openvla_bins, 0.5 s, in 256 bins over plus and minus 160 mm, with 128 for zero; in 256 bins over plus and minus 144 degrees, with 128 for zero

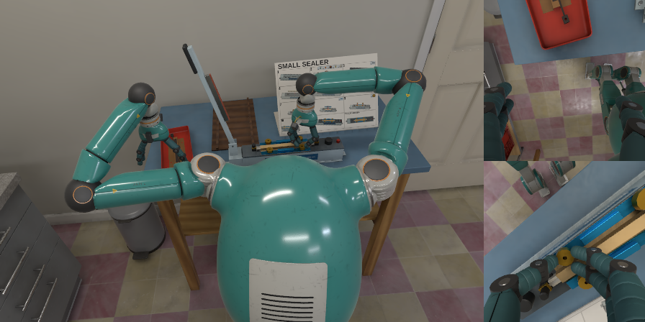R 222 -66 1155, 6 76 65, -84 -31 44, 15, tips 0 -17 145, 12 16 146, -12 16 147. L -257 -5 1024, 8 75 66, 99 2 -13, 126, tips 0 75 145, 12 -74 147, -12 -74 147. Base. Camera 826, -8 -75 -66

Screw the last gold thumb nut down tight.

128 127 129 125 85 91 34 128 128 127 128 129 127 128 128 127 128 128 128 128 128 128 255 128 128 128 128 128 128 128 128 128 128 128 128
